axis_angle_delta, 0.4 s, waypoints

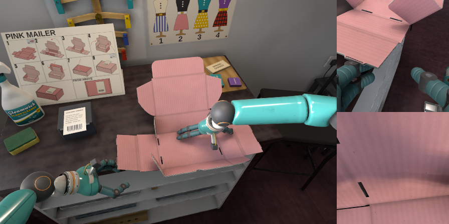R 561 -73 -1, 34 -2 -94, 13 99 3, 126, tips 0 -102 125, 12 102 128, -12 99 131. L 444 253 23, 23 -76 -61, -95 -30 1, 50, tips 0 34 146, 12 -33 147, -12 -33 147. Base. Camera 139 172 662, 64 -15 -75, -21 -98 1

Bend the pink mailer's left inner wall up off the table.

right position: -0.1 0.1 -1.1; rotation: -0.80 0.47 0.36 1.2; thumb: 0.0 0.3 0.3; index: 0.0 -0.2 0.2; middle: 0.0 0.1 -0.1
left position: 2.4 -0.1 3.0; rotation: 0.11 -0.32 -0.94 14.9; gripper: 5.0; thumb: 0.0 0.1 0.0; index: 0.0 0.0 0.0; middle: 0.0 0.0 0.0
base: 0.0 0.0 0.0
